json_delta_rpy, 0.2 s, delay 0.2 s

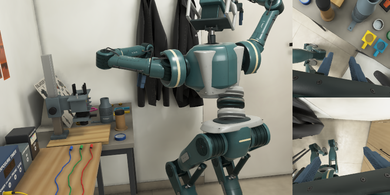R 336 -346 485, 0 0 -100, 0 -100 0, 110. L 328 282 193, -3 26 -96, 100 6 -1, 42. Base. Camera -1165 768 562, 91 -31 -27, -34 -94 -7

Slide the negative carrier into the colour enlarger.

{"base": {"forward": 2.0, "left": -0.3, "turn_left": -0.1}}
